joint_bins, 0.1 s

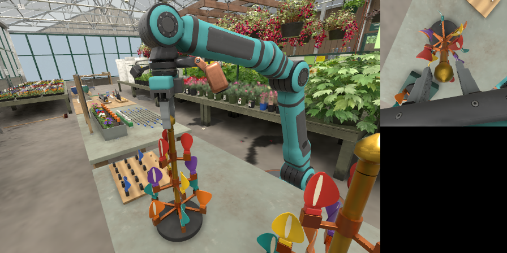R joints 23 17 62 0 101 -142, 748 -297 361, 1 0 -100, -88 -47 -1, 42. Base. Camera 1072 18 509, -75 -56 -35, -58 81 -5

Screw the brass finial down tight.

128 128 128 128 128 117 97 128 128 128
